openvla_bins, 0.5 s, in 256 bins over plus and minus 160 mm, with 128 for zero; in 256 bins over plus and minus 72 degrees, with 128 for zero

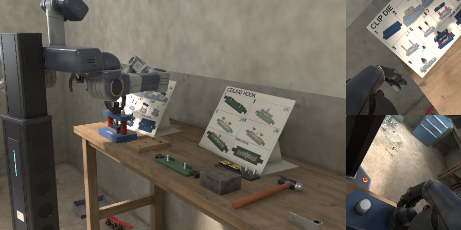R -274 -33 1869, -1 97 24, -91 10 -41, 37, tips 15 19 125, 24 71 126, 7 72 125, -10 40 66, -21 39 60. L -509 -143 2094, 0 97 22, -91 10 -41, 70, tips 15 -4 125, 24 -89 126, 7 -89 126, -10 -40 66, -22 -39 59. Base. Camera 526, 0 -98 -22

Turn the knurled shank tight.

128 129 128 128 176 139 53 129 144 125 127 122 126 127 124 126 128 128 125 129 128 126 128 128 128 128 128 128 188 128 128 128 128 128 128 128 128 128 128 128 128 128 128 128 128 128 128
